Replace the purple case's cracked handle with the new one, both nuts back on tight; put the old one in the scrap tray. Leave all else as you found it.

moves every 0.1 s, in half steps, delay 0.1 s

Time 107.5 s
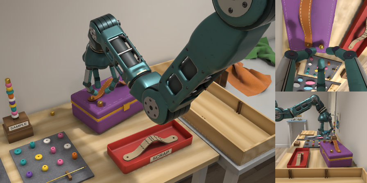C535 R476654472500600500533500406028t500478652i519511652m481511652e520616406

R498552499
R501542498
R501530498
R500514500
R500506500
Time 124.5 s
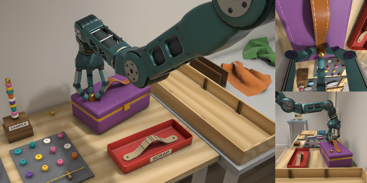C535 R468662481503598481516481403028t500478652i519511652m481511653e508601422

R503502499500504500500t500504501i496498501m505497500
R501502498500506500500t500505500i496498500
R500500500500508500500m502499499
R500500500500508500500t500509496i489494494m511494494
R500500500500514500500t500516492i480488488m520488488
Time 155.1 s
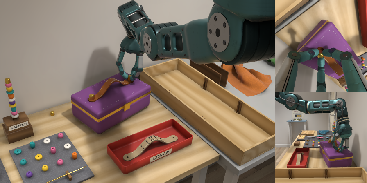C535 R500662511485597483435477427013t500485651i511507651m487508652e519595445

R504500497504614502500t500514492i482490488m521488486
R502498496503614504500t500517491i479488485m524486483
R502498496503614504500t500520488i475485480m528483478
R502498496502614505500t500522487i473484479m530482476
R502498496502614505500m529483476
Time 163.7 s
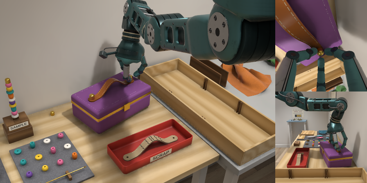C535 R501661511502596528519472594022t500480652i516509651m484509651e522591448

R500500500502384492500t500499500i502501501m498501501
R500500500502384492500t500499500i502501501m498501501
R502500501501384494500t500499500
R502500501499386493500m499501500
R501500503499386493500
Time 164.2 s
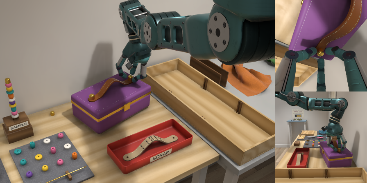C535 R501661511481596521428471564026t500478652i518511652m482511652e520591448

R500500504499384493500
R498502504499384493500
R498502504497384494500
R499502502496386495500
R498498504497386496500
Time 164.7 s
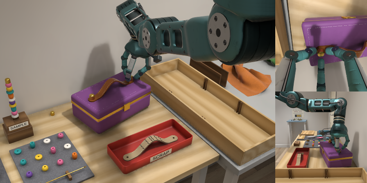C535 R501661511477597496407477471027t500478652i519511652m481511652e519593446

R497502501498386499500
R496502503498384499500
R497504501500394500500
R499502502503430499500
hold
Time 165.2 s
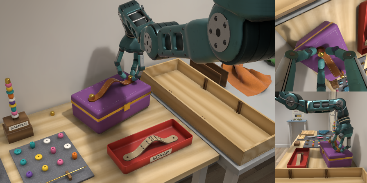C535 R500662511495597478481477405027t500478652i519511652m481511652e520598444

hold
R500500500499500502500
hold
hold
R500498500500504500500t500502500i498499500m502499500
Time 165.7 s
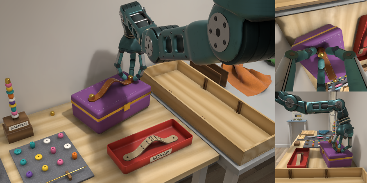C535 R500662511496597478486477404027t500478652i519511652m481511652e521598444

R500498500500506500500t500505500i496498500m504498500
hold
R501500498500504500500t500505500i496498500m504498500
R500500500500506500500t500504499i495497498m505497498
R500500500500516500500t500513494i483490491m517490491
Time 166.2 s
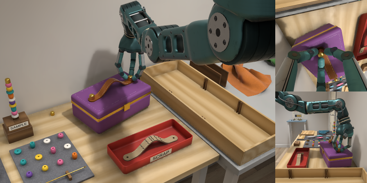C535 R501662511495597478482477404017t500484652i514508652m485509652e521598444

R501500498500552500500t500515492i481489488m519489488
R502500496500590500500t500511494i485492491m514492492
R502500496500610500500t500508496i490494494m509495495
R502500496502612501500t500509496i489493494m511494494
R502500496504612502500t500511494i487492492m513493492
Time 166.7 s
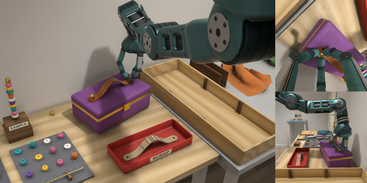C535 R501662511482597485428477434012t500485652i512507651m488507651e519595446

R500500496504614502500t500513494i485491491m515491491
R500500496503614504500
R500500496502614505500
R498500495502614505500t500512493m514491491
R497500496501614507500t500511494i486491492m513492492
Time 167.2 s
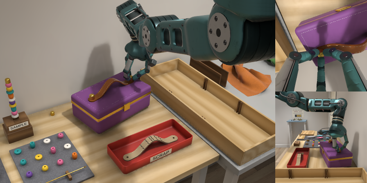C535 R501662511476597508404475516011t500486652i512507651m488507651e519592447

R497500496501612507500i487492492m513492492
R496498498501612507500
R496500498498614508500t500512494i485491491m515491491
R496500500498614508500
R497500501496614507500
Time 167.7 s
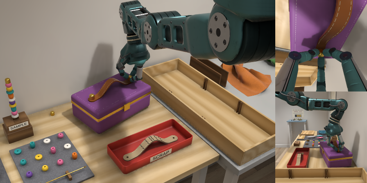C535 R501662510490596527464471588011t500486651i512507651m488507651e520590448

R497500501496614507500
R496500503496614507500
R496500503496614507500
R498498504494614506500
R498500504495606504500
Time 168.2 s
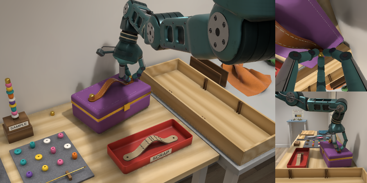C535 R500662510512597523558474577011t500486651i512507651m488507651e522591448

R498500504496568503500i486491491m514491491
R499500502499528502500t500510495i489492493m511493493
R500500500t500508496i491493494m509494495
Rt500507496i491493494m508494495
Rt500508496i491493494m509494495
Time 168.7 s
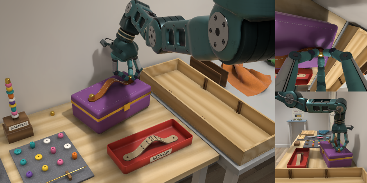C535 R500662511519597512589478539012t500485651i512507651m488507651e523593447

Rt500506497i493495496m507495496
R500496500500496500500t500502499i498498499m502498499
R500490500501486498500t500499500i501500500m499500500
R501490498503452499500t500499500m499501500
R502496496504418497500t500498500i502501500m498501500
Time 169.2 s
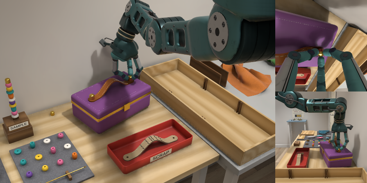C535 R500661511519597514586477546013t500484652i512507651m487507651e523593447

R505500496505400496500t500498500i503502500m497501500
R504500497505396496500t500496500i504502500m497502500
R504502497505394496500t500497500m497502500
R501502498503394495500i503502501m497502501
R501502498504396493500t500498501
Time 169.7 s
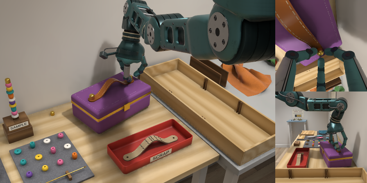C535 R501661510499596529508472596023t500480652i517510651m483510651e521591448

R502500501504396493500i502501501m498501501
R503502499502396492500i502501501
R502500501502396492500
R500502500499394493500
R499504502499402493500
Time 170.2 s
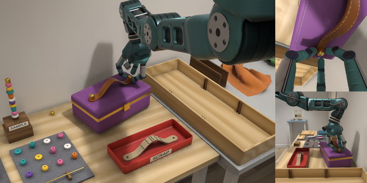C535 R501661511482596523433471569027t500478653i519511653m482511652e520591448

R499502502498436495500
hold
R500500500
hold
hold
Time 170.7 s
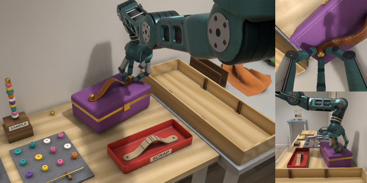C535 R501662511478597514412474539027t500478653i519511653m482511652e519590448

hold
R498500499502502501500t500505500i495497500m504498500
R498500499502504501500
R498500499500504500500t500505500i495497500m504498500
R500500500500504500500t500504499i495497498m505497498
R500500500500506500500t500511495i486492492m514492493
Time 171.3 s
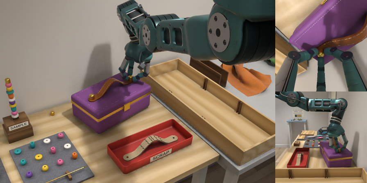C535 R501662510478596515413474541017t500483653i514508653m485508652e519591447

R500500500499516502500t500512494i485492491m514492492
R498500499500556504500t500509496i490494495m509495495
R496500498501596507500m509495495
R496500498501620507500t500509495i490494494m510494494
R496500498498624508500t500510495i488493493m511493494
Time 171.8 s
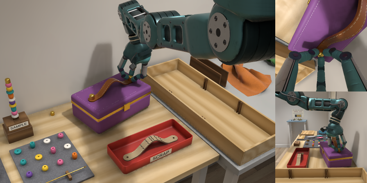C535 R501662510484596525443471576012t500485652i512507652m488507651e520589448

R496500500495624509500
R496500500495624509500t500511494i487492492m512493492
R496500503496624507500t500512494i487492492m513492492
R496500503496624507500
R496500503494624506500t500513493i486491491
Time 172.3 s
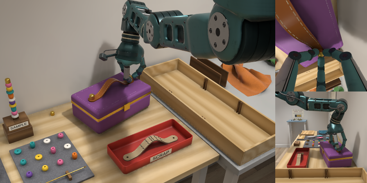C535 R500662511507596527535473590011t500485652i512507651m488507651e521590449

R496500503494618506500i486491491m514492492
R497500501495576504500i486491491
R500500500499530502500i485491491
R500500500t500513493i485490490m515491491
hold
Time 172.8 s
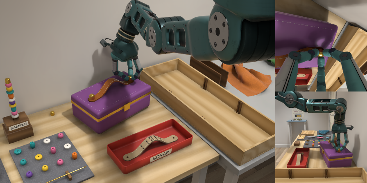C535 R500662511519597512589477539011t500485651i512507651m488507651e523593447

hold
R500494500500496500500t500510495i488493493m511493493
R500490500500486500500t500504498i496497498m504498498
R501490498503446499500t500499500i501500500m499500500
R502494496506404497500i501501500m499501500
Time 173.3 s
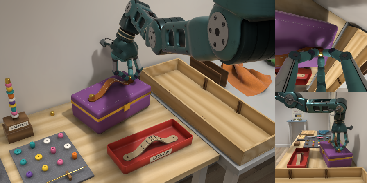C535 R500661511519597513587477543011t500485651i511507651m488507651e523593447

R505500496506382494500t500497500i504502500m497502500
R504502497504378493500t500497500i504502500m497502500
R503502499504378493500t500496500i504502500m496502500
R504504497504378493500t500496500
R504502497502378492500t500498500
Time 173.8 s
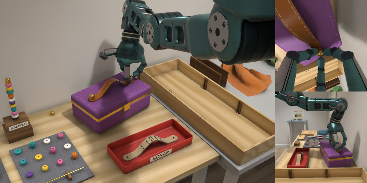C535 R501661511498596529502471596020t500481651i515509651m485509650e521591448

R503500499502378492500i502501501m498501501
R501498503500378491500i503502501m498501501
R502502501500378491500t500499501m498501502
R501500503499378493500i502501501m498501501
R500502500498386492500
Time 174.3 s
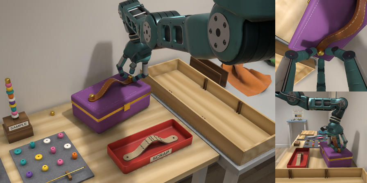C535 R501661511478596516415473545026t500479652i518511652m482510652e519592447

R499500502498426495500
R500500500499470497500
hold
hold
R498504499t500503500i498499500m502499500
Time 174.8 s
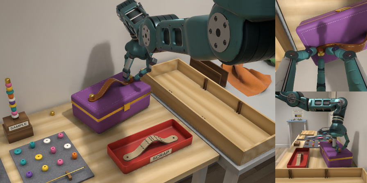C535 R501661511476597505403476505027t500478652i519511652m481511652e519592447

R498504499500504500500t500505500i496498500m504498500
R498502499500506500500t500505500i496498500
R498500499502506501500t500505500i496497500m504498500
R500500500502506501500t500501500i499499500m501499500
R500500500500516500500t500508496i490494495m510494495
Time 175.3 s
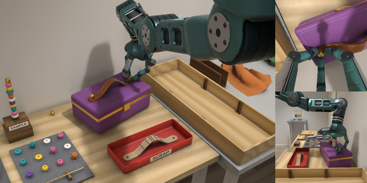C535 R501662511476597506403476508017t500483653i515508653m485509652e519593446

R498500499501554503500t500516491i481489487m519489488
R497500496502594505500t500517491i480489487m519489488
R497500496501614507500t500517490i481489487m518490488
R496500495500620509500t500521488i477486483m522487484
R495500497500620509500t500521487
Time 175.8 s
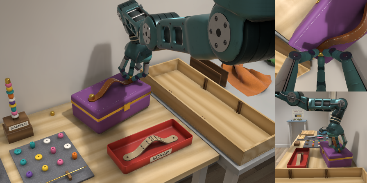C535 R501662511482596522430472566010t500485651i511506650m490506650e519590448

R496504498497620510500i480488485m519489486
R496504500495622509500t500522487i480487485m520488485
R495504502495622509500i479487484m521487484
R495508504495620509500t500516491i478487483m523487482
R495508504495622509500i477487481m523487481
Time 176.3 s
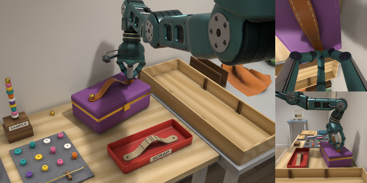C535 R500661510503596529516471594004t500491648i509505649m491505650e521590449

R497508505494622506500t500517490i476486481m524486481
R499510506494614506500
R499512506495574504500t500511493i486492490m516491488
R500512504499530502500t500507496i490494494m512493492
Rt500490505i508504506m492505505
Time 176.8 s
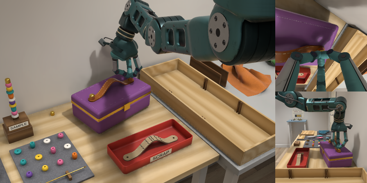C535 R500660510519597512589477540000t500493648i505503646m494504648e522592448

Rt500496502i503502503m499500501
hold
R504508502t500499500i506503504m499500500
R504504502500498500500t500493502i511506506m494503502
R504504502500496500500t500490502i514508506m491505502
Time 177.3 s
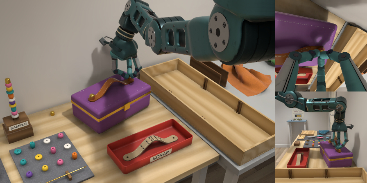C535 R500660510519597512589477540003t500487650i505503646m490506650e523594447

R504504502500494500500i515509507m492505502
R502504501500490500500i512507504
R502500501503482499500i504502501
R501498498504448497500
R502500496505410496500
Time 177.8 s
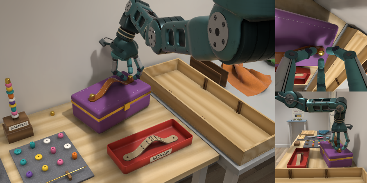C535 R500661511518597514586477546028t500478652i520512653m481511652e523593447

R502500496505390496500
R504500497505388496500
R504500497503386495500
R503502499504386493500
R503502499504386493500
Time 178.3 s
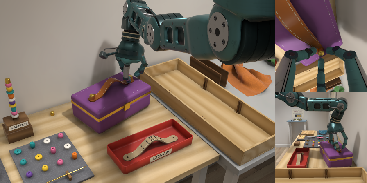C535 R501661510499596529506472596028t500478652i520512653m481511652e521590448

R501502498502386492500
R500500500500386491500
R501500503500386491500
R503500504499386493500
R501502503499386493500
